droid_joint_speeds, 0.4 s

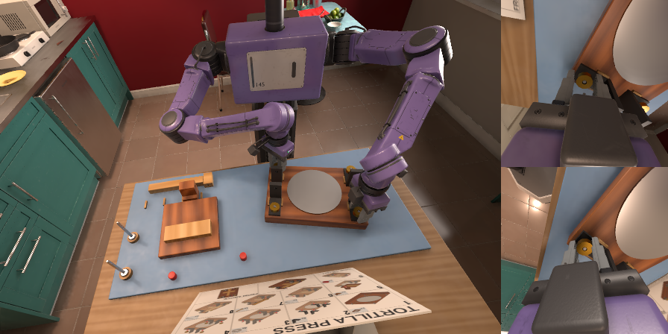R joints 69 23 106 110 28 129 82, 404 -13 71, 0 0 -100, 72 70 0, 29. L joints 114 30 49 79 -39 -81 -18, 590 208 72, 0 -1 -100, -97 -24 0, 38. Torso joints 768. Base. Camera 950 -41 709, -65 -8 -76, -1 100 -9

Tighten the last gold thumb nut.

[-0.30, -0.12, 0.28, -0.03, -0.60, 0.48, 1.74, 1.00, 0.23, -0.24, -0.45, 0.00, 0.33, 0.29, 1.92, 0.60, 0.000, 0.000, 0.000, 0.000]
